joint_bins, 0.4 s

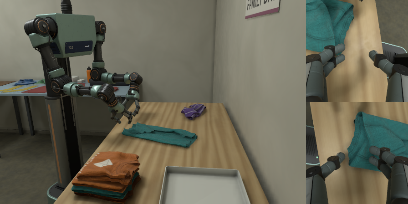R joints 9 -7 83 24 -89 -14, 480 -64 79, 5 53 -85, 96 21 18, 47, tips 0 -32 146, 12 32 146, -12 32 147. L joints -3 -8 96 25 -89 12, 423 70 79, 8 -54 -84, -98 -20 4, 47, tips 0 32 146, 12 -31 147, -12 -32 147. Torso joints 856. Base. Camera 1266 -1112 565, -47 84 -28, 87 48 -3

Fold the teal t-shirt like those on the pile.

128 127 125 122 136 142 105 128 127 128 128 130 128 128 130 128 150 126 100 120 138 108 106 128 130 128 128 127 128 128 127 128 128 128 128 128
